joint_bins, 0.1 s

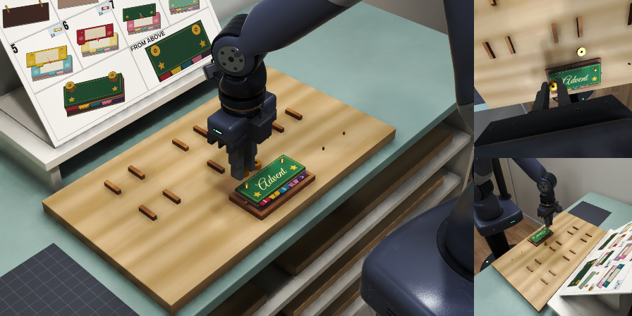R joints -32 31 101 0 47 -163, 393 210 98, 1 0 -100, 27 -96 0, 17. Torso joints 539. Camera -330 701 843, 64 -43 -64, -57 -82 -2

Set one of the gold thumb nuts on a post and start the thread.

128 128 128 128 128 127 29 128
